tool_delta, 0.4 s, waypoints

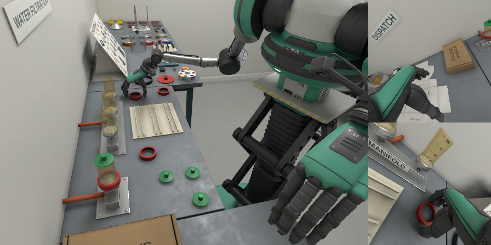R -219 567 978, -3 100 8, -99 -2 -11, 70, tips 15 4 125, 21 90 125, 4 89 125, -12 90 122, -27 90 109. L 191 298 207, 0 100 -1, 82 1 57, 96, tips 15 12 123, 21 -106 124, 4 -106 125, -13 -107 122, -28 -104 102. Camera 585, 2 60 80, 100 -3 0

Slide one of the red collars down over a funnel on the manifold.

R500500500500500500489t500505500i500493500m500493500r500492500l499498501
